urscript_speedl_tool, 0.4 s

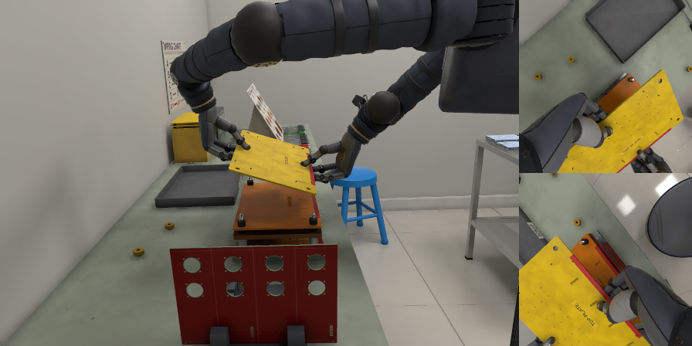R 101 285 972, -97 24 -3, 22 93 28, 0, tips 16 37 124, 20 53 126, 3 50 124, -12 49 122, -28 48 109. L -50 232 975, 84 55 4, 54 -81 -24, 0, tips 15 -41 123, 21 -54 126, 5 -53 125, -12 -51 122, -28 -51 109. Base. Camera 448, -1 29 96, 100 5 0

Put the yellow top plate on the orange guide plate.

speedl(in_tool([-0.016, 0.038, -0.003, -0.49, -0.11, -0.01]), a=5) # right
rq_move(255) # right
set_thumb([-0.002, -0.003, 0.003]) # right
set_index([0.000, 0.000, 0.000]) # right
set_middle([0.000, 0.000, 0.000]) # right
set_ring([0.000, 0.000, 0.000]) # right
set_little([0.000, 0.000, 0.000]) # right
speedl(in_tool([-0.027, -0.095, 0.060, -0.13, 0.09, 0.00]), a=5) # left
rq_move(255) # left
set_thumb([0.000, 0.002, 0.003]) # left
set_index([0.000, 0.002, -0.003]) # left
set_middle([0.000, 0.000, 0.000]) # left
set_ring([0.000, 0.000, 0.000]) # left
set_little([0.003, 0.002, 0.000]) # left
set_base([0.000, 0.000, 0.000])
